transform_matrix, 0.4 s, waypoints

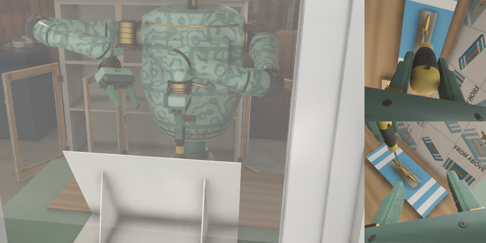R 434 -141 292, 55 52 -65, 79 -58 20, 60. L 480 27 229, 0 1 -100, 100 -1 0, 32. Base. Camera 1629 221 681, -93 -15 -34, -16 99 0
right matrix: 0.271 0.792 0.547 0.434 0.630 -0.575 0.522 -0.141 0.728 0.203 -0.655 0.292; gripper: 0.060
left matrix: 0.006 1.000 0.002 0.480 1.000 -0.006 0.009 0.027 0.009 0.002 -1.000 0.229; gripper: 0.032
base: 0.000 0.000 0.000

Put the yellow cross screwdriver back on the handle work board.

right matrix: 0.271 0.792 0.546 0.435 0.630 -0.575 0.522 -0.141 0.728 0.202 -0.655 0.292
left matrix: -0.133 0.991 0.003 0.481 0.991 0.133 -0.003 0.026 -0.003 0.003 -1.000 0.250; gripper: 0.023
